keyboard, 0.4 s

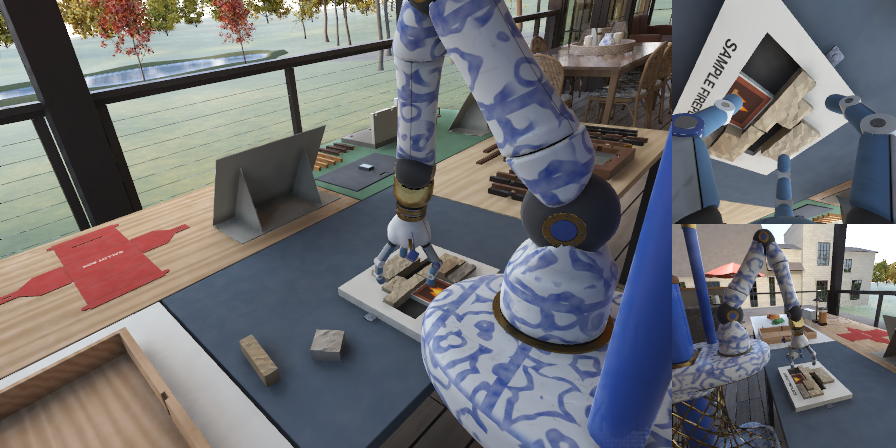R 103 515 749, -7 99 14, -81 -14 56, 103, tips 0 -60 146, 51 30 146, -51 29 147. Base. Camera 600, -4 46 89, 100 10 0

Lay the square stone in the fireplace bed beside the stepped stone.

> a74 f2 s51 i1 q10 j4
